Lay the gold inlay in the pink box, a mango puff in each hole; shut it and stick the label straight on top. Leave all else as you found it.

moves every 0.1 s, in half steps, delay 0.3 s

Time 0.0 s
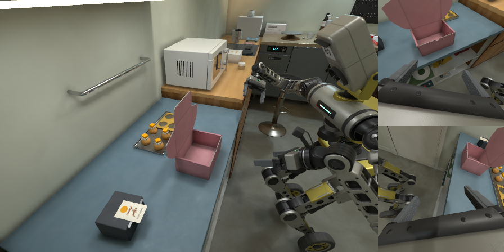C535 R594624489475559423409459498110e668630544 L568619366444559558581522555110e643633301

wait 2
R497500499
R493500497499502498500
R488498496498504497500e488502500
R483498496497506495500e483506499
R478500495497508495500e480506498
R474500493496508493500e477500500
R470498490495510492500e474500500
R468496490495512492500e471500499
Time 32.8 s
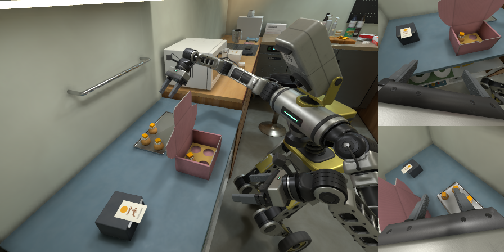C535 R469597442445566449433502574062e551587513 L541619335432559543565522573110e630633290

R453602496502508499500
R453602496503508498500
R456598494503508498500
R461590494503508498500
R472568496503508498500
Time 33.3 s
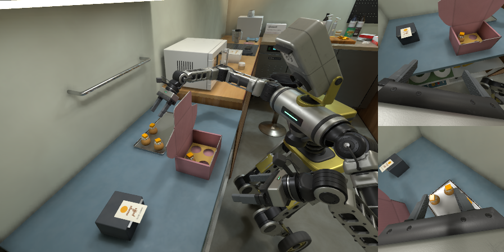C535 R457621442443567452437502578062e547593510 L541619335432559543565522573110e630633290

R482542497
R493518500
hold
R500500500
hold
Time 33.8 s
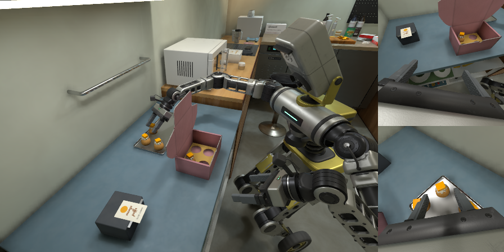C535 R448641441441569458442501582062e541600502 L541619335432559543565522573110e630633290

R499500498
R494508494
R489520490
R481538484501502502500
R474548481
R476550480
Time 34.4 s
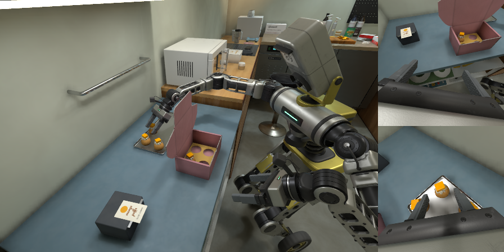C535 R447643440441569458442501582062e541600501 L541619335432559543565522573110e630633290

R479542485500500500497
R484530489500500500496
R490522492
R496512498500500500497
hold
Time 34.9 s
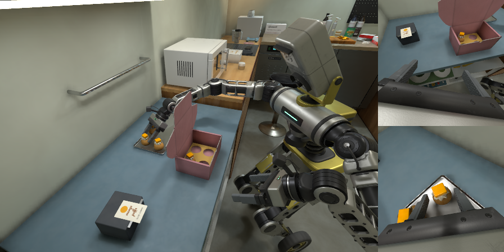C535 R442654436441569459443500582059e537606493 L541619335432559543565522573110e630633290

R498504501500500500497
hold
R500502500500500500497
hold
hold
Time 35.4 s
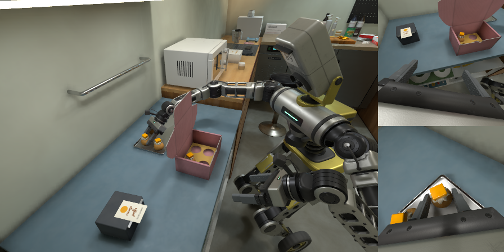C535 R440657435440569459443499582052e536608490 L541619335432559543565522573110e630633290

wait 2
R500488500
R500470500
R500438500e500466507
R500418500e501458509
R502404499e500454504
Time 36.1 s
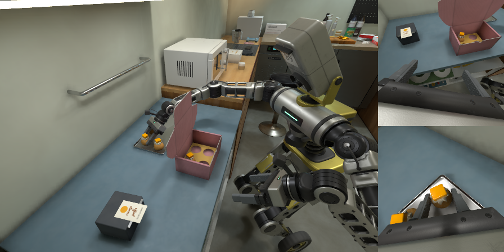C535 R440655435441569459443499582050e536606490 L541619335432559543565522573110e630633290

R507404496499502498500
R517400489501506497500
R526400481501510497500
R536404475501514497500
R545410474501516494500
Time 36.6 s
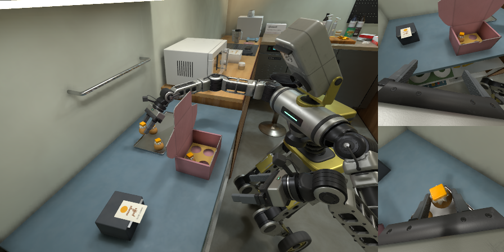C535 R441633434441570460444500583050e537594492 L541619335432559543565522573110e630633290

R553414472501518494500
R558416471502518496500
R560418472501518497500
R561420474501516497500e517442489
R564422474501516494500e517444485
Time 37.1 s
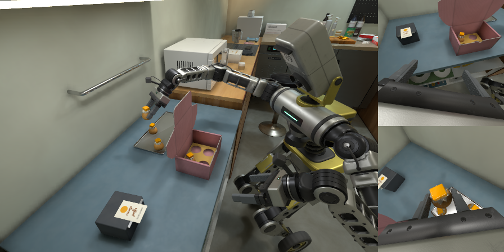C535 R451610429438572468454501589050e539583492 L541619335432559543565522573110e630633290

R567422475501518494500e516448481
R570426473501518494500e519450477
R575432472502520496500
R581442471502522496500
R587456469501526497500
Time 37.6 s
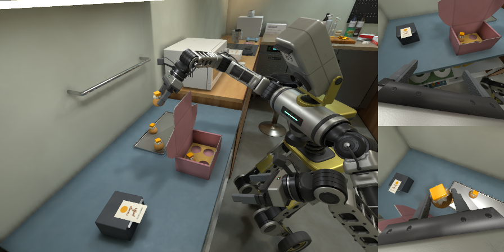C535 R468589422436574479469501595050e544568489 L541619335432559543565522573110e630633290

R591480472501530497500
R592504474502532499500
R578534482500534500500
R560560494500532500500
R538584505499530498500e494502487
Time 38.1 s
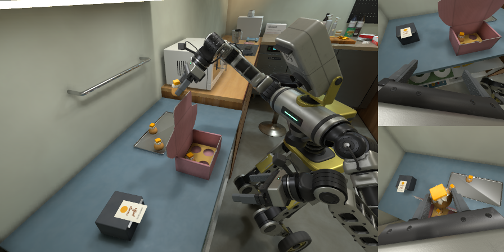C535 R491575414435576494491500600050e549556482 L541619335432559543565522573110e630633290

R522600510499530498500e488512489
R512606516498528497500e481522488
R509608518500526496500e476528491
R505606520498524497500e473532491
R504606518498522497500e473534491
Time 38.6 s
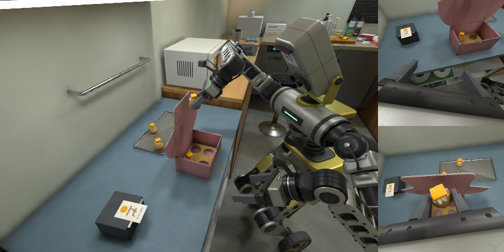C535 R505595414437576515523500597050e548556477 L541619335432559543565522573110e630633290

R503602520497520495500
R503592520497518495500
R502568515498514497500
R502542511499508498500
R502518503499504498500
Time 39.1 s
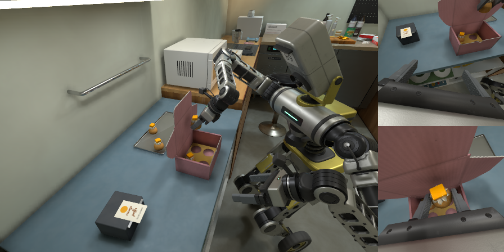C535 R506621418443578525541501591050e543563475 L541619335432559543565522573110e630633290

hold
hold
hold
hold
R499512498503500501500
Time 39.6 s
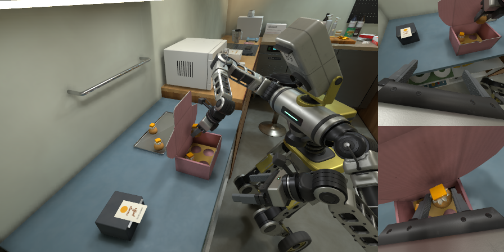C535 R507631421447580528548501588050e540568474 L541619335432559543565522573110e630633290

R499526498
R499546498
R499560498
R500568500
R500568500e488528484
R500558500
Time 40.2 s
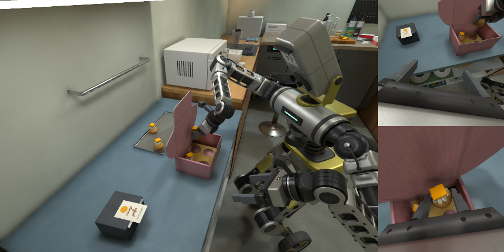C535 R507637420447579529548500588050e539570473 L541619335432559543565522573110e630633290

R502546499
R500532500
R500522500
R500512500
R500504500500500500510
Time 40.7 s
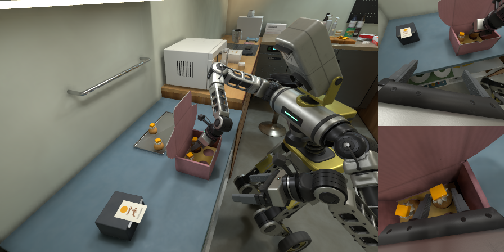C535 R507653420447579529548500588050e535578469 L541619335432559543565522573110e630633290

hold
hold
hold
hold
hold
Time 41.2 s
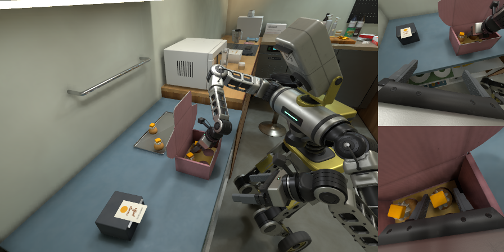C535 R507656420447579529548500588060e535579468 L541619335432559543565522573110e630633290

R500486500
R500466500
R500438500
R500416500
R500402500e524448516
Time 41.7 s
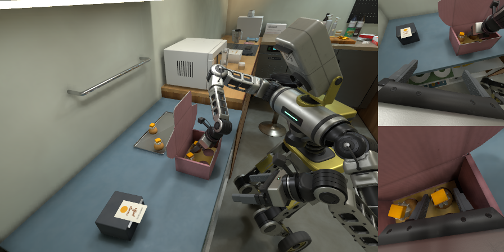C535 R507655420447579529548500588060e535579469 L541619335432559543565522573110e630633290

R499398498501498502500
R493394497502496503500
R487394494505492504500
R485390488506488506500
R487388482506486510503 L500500500
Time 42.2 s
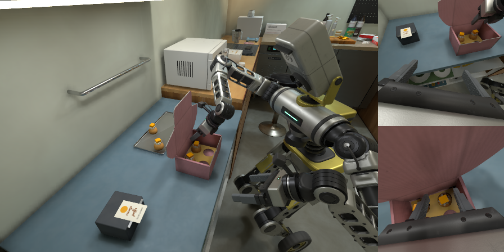C535 R506633420446579529547500588060e540568473 L541619335432559543565522573110e630633290

R490388480508486514500
R493390481510486515500e533454484
R489390490511488517500
R479392504512488519500
R461404524513486518500
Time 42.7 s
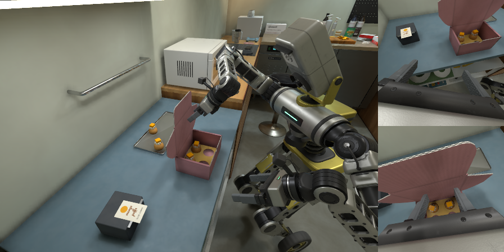C535 R503600416436572527537498593063e549554473 L541619335432559543565522573110e630633290

R444418542514486515500
R435434559514484510500
R436446571512480509500
R444458584511478507500
R454472592510474505500e521524591
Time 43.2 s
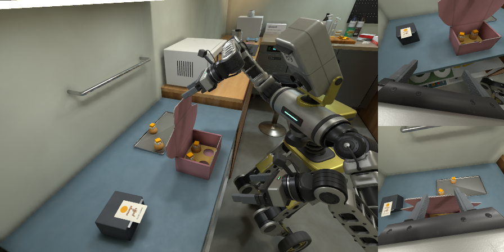C535 R494575421423559525525492596063e554550479 L541619335432559543565522573110e630633290

R469488594509468499500e526534602
R484502592505464497500e529548607
R500516583501464494500
R508530570500464493500
R510540555497462492500
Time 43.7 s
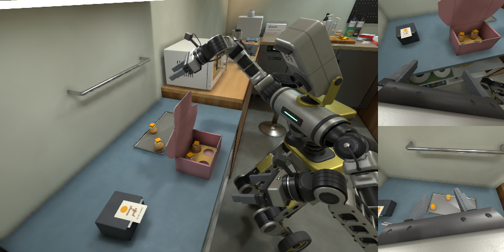C535 R482567442417555513505484599063e558555498 L541619335432559543565522573110e630633290

R510548543495462492500
R507554531493462493500
R502558518493464493500
R492564505494464490500
R484568493494464490500
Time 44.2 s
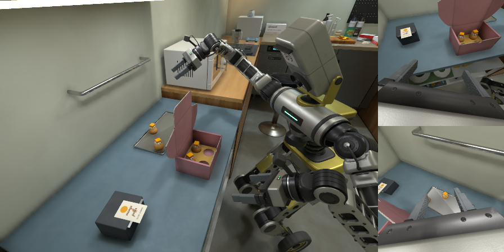C535 R483576461422560481467487593063e567576523 L541619335432559543565522573110e630633290

R476576480494464490500
R467582466495464489500
R459584453500468488500e459500471
R458584444503472489500e449492459
R460586440507476489500
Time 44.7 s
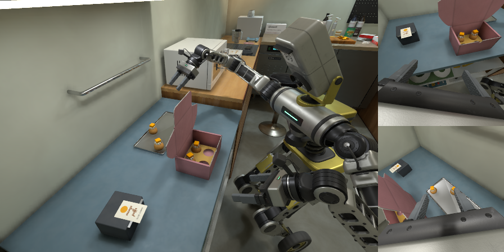C535 R480593460437564456440495580063e567584526 L541619335432559543565522573110e630633290

R461588442511478488500
R466588441514480489500
R470588444517482489500
R474590448517484489500
R478584453518486491500
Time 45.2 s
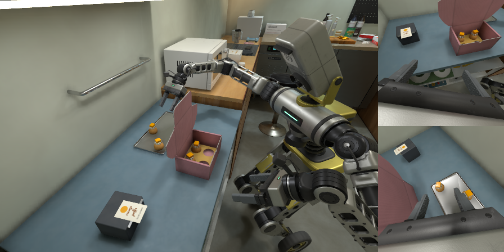C535 R470616446457572445421501562063e553584515 L541619335432559543565522573110e630633290

R485564465515488493500
R491540478511492495500
R496518490
hold
R501500502
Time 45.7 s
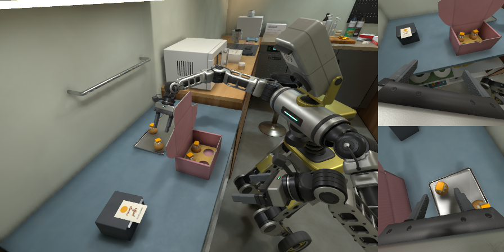C535 R463639432473583452413500549063e539589495 L541619335432559543565522573110e630633290

hold
R500502500
R497512495
R494526490
R489544483499500498500
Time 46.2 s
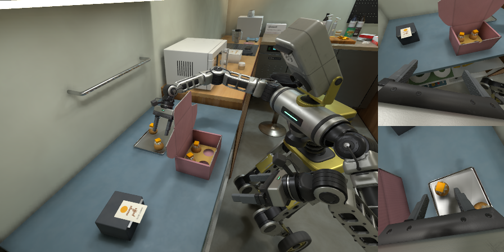C535 R463640431473584453413499548063e539589495 L541619335432559543565522573110e630633290

R489556479
R490556480
R492548484500500500497
R493536488
R495524492500500500497e496504486
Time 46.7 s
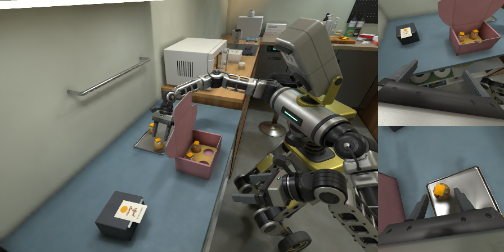C535 R461650427474584453412500548063e536595490 L541619335432559543565522573110e630633290

R497510495e496500490
R499502498501500502497
hold
R501498502500500500497
R500500500
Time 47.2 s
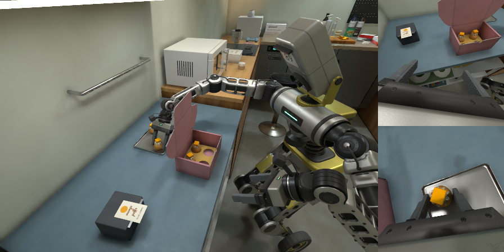C535 R459657425474584453413501548057e535597486 L541619335432559543565522573110e630633290

R500500500500500500497
hold
hold
hold
R500486500
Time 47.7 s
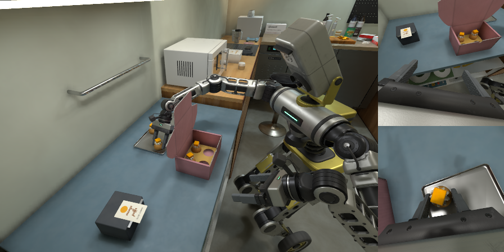C535 R460657425474584453412500548049e535598487 L541619335432559543565522573110e630633290

R500468500
R497440499
R500420500
R504406502500502500500
R508402509500506500500
R516402518498512504500
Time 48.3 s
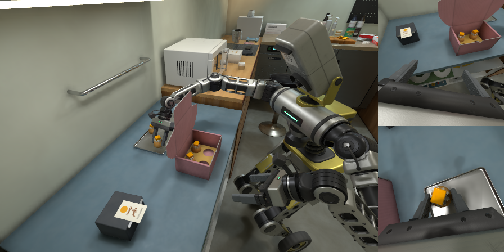C535 R459651425474584453412500548048e535595487 L541619335432559543565522573110e630633290

R525406525496520505500e533444545
R528416523496528505500
R522424512497532507500
R511434495498536508500
R503438482498536508500
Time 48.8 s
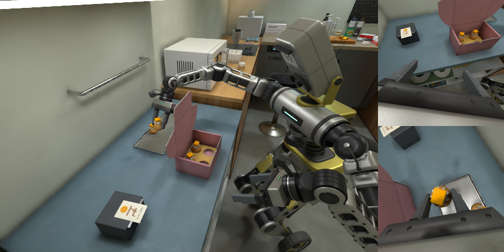C535 R464623429467583455419499558048e542579496 L541619335432559543565522573110e630633290

R497438464497536507500
R494438452496536505500
R494436438496536505500
R500438427496534505500
R508442418496532505500
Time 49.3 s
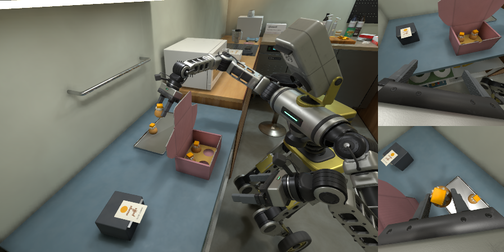C535 R465607426450579466439496579048e546569494 L541619335432559543565522573110e629633290

R516448412495528503500
R526454409496526500500e513464403
R533462409497524499500
R540466409497522499500
R547474412497520499500
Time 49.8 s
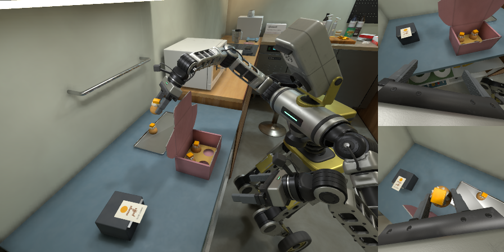C535 R467591406438576480466497594048e546558473 L541619335432559543565522573110e629633290

R559488421498520497500
R571504432497520492500
R581524457498522489500
R586544479499524487500
R582566503501522483500
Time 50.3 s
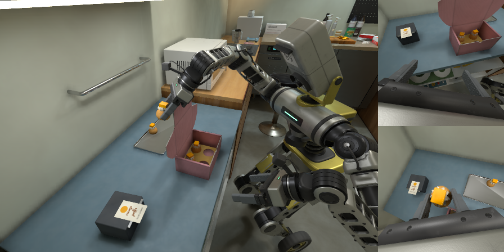C535 R481584381437577492488500599048e553552445 L541619335432559543565522573110e630633290

R573580518500520481500
R558590530499518479500e495496522
R550594535499516479500
R542596537499512479500
R536596539498510482500
